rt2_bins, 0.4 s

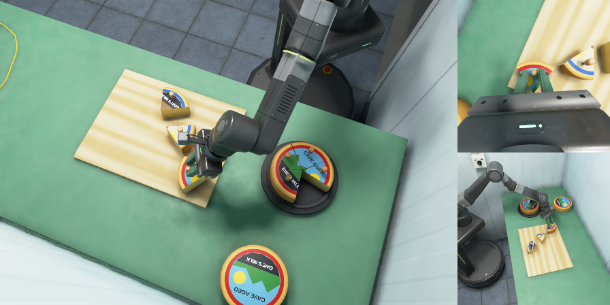R 397 -651 915, -14 -50 -86, -96 27 0, 23. Camera 744 -684 1826, -35 14 -92, 38 92 0

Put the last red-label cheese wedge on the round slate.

0 126 123 119 128 128 128 201
